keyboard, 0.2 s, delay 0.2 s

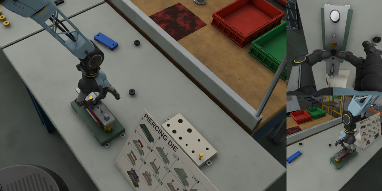R -199 1139 809, -4 100 -4, 79 5 61, 12, tips 0 -21 157, 30 95 176, 0 15 158, -30 95 176. Base. Camera 2118, 0 80 59, 100 0 0

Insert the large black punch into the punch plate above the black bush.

> r3 thumb 0 -4 1 middle 0 5 1
